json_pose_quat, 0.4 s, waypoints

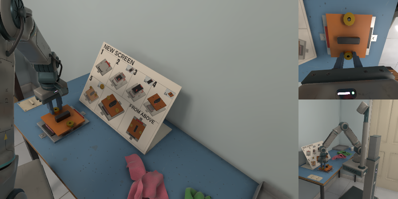R 282 428 52, 0 -1 -100, -94 -35 0, 27. Camera 172 -240 673, 52 56 -64, 81 -57 15
{"arm": {"position": [0.282, 0.428, 0.052], "rotation": [0.001, 0.821, -0.571, 0.003], "gripper": 0.027}}

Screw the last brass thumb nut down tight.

{"arm": {"position": [0.281, 0.430, 0.053], "rotation": [0.001, 0.437, -0.899, -0.003], "gripper": 0.017}}
